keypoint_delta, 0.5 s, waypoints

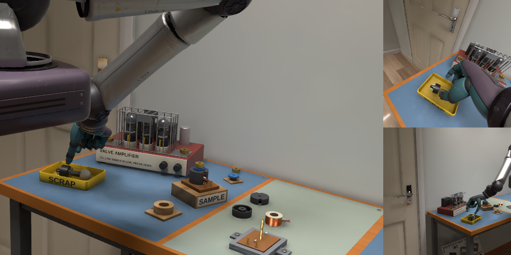R -246 404 1217, -37 91 21, 18 -15 97, 26, tips 15 18 125, 15 76 126, 6 43 74, -10 40 66, -22 39 59. Camera 473, 2 26 97, 100 -7 0

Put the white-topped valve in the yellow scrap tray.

R496431456504497541505476545t500500500i500500500m500500499r500500500l501500499
